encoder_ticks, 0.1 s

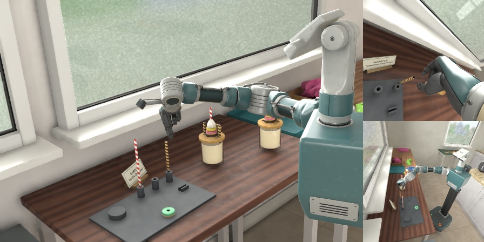R joints 82 43 -70 87 41 -108 81, 634 -287 192, -4 -9 -99, 61 -79 5, 12, tips 15 28 124, 16 65 126, 6 44 74, -10 40 66, -22 39 59. Torso joints 661. Base. Camera -36 1010 816, 40 -84 -37, -91 -41 -6
2976,2542,1254,3041,2517,825,2969,12,15,28,124,16,65,126,6,44,74,-10,40,66,-22,39,59,661,0,0,2048

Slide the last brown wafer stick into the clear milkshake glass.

2972,2519,1249,3011,2505,842,2967,11,16,29,124,15,65,126,6,44,74,-10,40,66,-21,39,59,661,0,0,2048
